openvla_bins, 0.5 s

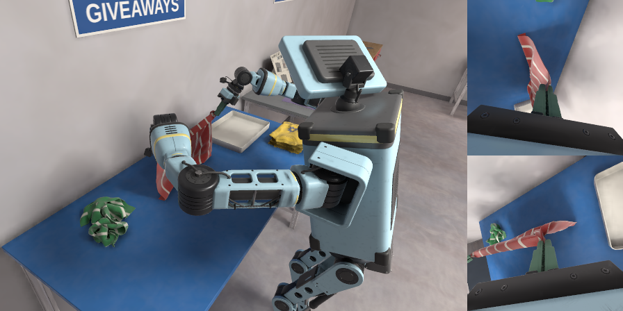R -77 -202 1410, -57 75 33, 43 -7 90, 2. L -263 -28 1129, -24 33 91, -67 -74 10, 2. Base. Camera 1694, 8 -83 -56

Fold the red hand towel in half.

151 163 134 122 133 120 0 151 163 134 126 131 125 0 128 128 128
